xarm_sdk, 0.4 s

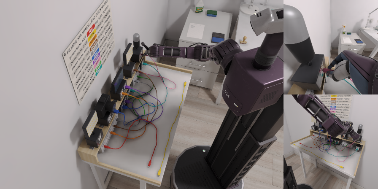R 233 -679 943, 46 -44 -77, -79 -60 -13, 0, tips 9 33 103, 13 50 105, 5 38 53, -8 36 47, -18 35 43. Base. Camera 689 445 2048, -23 -58 -78, -93 37 0
arm.set_servo_cartesian([232.6, -679.1, 943.3, -170.7, -38.6, -58.8])
arm.set_gripper_position(0)
arm.move_thumb(9.1, 33.1, 103.2)
arm.move_index(13.2, 49.6, 104.9)
arm.move_middle(5.4, 37.6, 53.2)
arm.move_ring(-8.0, 35.6, 47.1)
arm.move_little(-18.3, 34.5, 43.0)
base.move(0.0, 0.0, 0.0)

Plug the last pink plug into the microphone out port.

arm.set_servo_cartesian([239.7, -683.5, 943.7, -167.9, -37.9, -65.0])
arm.move_thumb(19.0, 60.1, 89.2)
arm.move_index(19.2, 22.4, 89.9)
arm.move_middle(5.4, 37.1, 53.5)
arm.move_ring(-8.1, 35.0, 47.8)
arm.move_little(-17.7, 33.8, 43.6)
